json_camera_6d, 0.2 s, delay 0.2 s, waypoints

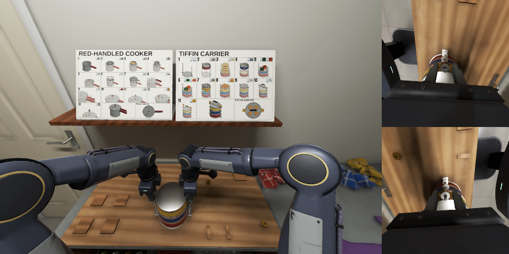R -2 295 596, 0 86 51, -2 51 -86, 34. L -167 293 598, 0 86 52, 0 -52 86, 34. Base. Head 0 31. Camera 723, 0 -86 -51
{"right": {"position": [-0.002, 0.295, 0.596], "rotation": [1.000, 0.008, -0.015, -0.017, 0.512, -0.859], "gripper": 0.034}, "left": {"position": [-0.167, 0.293, 0.598], "rotation": [-1.000, 0.000, -0.001, 0.000, -0.518, 0.855], "gripper": 0.034}, "base": [0.000, 0.000, 0.000], "head": [0.001, 0.537]}

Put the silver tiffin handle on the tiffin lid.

{"right": {"position": [-0.002, 0.262, 0.577], "rotation": [1.000, 0.006, -0.015, -0.016, 0.516, -0.856], "gripper": 0.034}, "left": {"position": [-0.167, 0.258, 0.577], "rotation": [-1.000, -0.002, -0.006, -0.004, -0.519, 0.855], "gripper": 0.034}, "base": [0.000, 0.000, 0.000], "head": [-0.002, 0.540]}
